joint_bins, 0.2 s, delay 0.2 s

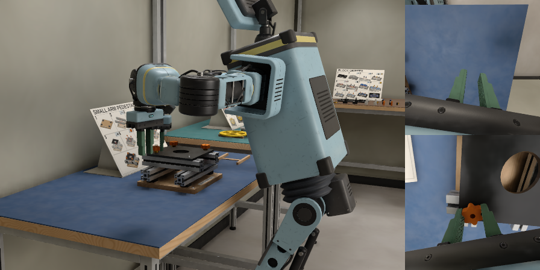R joints 102 2 -91 79 -96 87 148, 468 62 141, -1 0 -100, -95 -32 1, 30. L joints 114 94 -92 134 92 -93 26, 302 415 212, 0 0 -100, 23 97 0, 22. Torso joints 466. Base. Camera -474 1698 525, 41 -89 -17, -91 -42 1

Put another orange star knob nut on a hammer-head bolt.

128 127 127 127 128 128 129 107 128 128 128 128 128 128 128 50 128 128 128 128
